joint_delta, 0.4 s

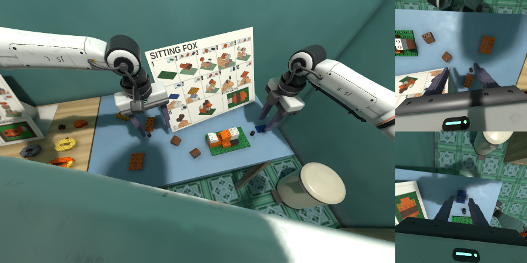R joints 70 31 -72 80 -108 94 -67, 532 -179 46, 0 0 -100, -92 -39 0, 47. L joints 100 53 -108 119 -90 78 -79, 391 220 89, 0 0 -100, -58 81 0, 78. Torso joints 316. Head 12 57. Camera 139 15 511, 53 11 -84, 21 -98 0

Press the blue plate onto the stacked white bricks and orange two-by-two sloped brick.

R492501496498495490498500 L500497499499500502503500
